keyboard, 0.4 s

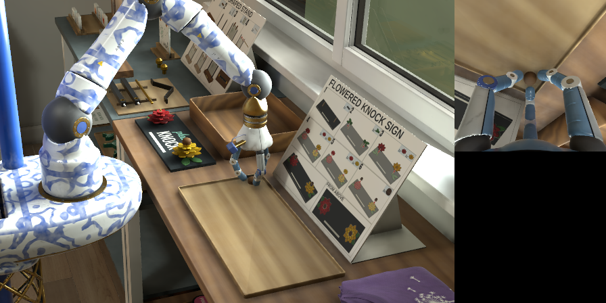R 81 908 1639, 0 100 0, -35 0 94, 29, tips 0 -22 147, 20 11 147, -20 11 147. Base. Camera 930, 1 46 89, 100 -2 0

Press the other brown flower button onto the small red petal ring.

> f1 x10 thumb 0 5 0 index -5 -3 0 middle 5 -3 0
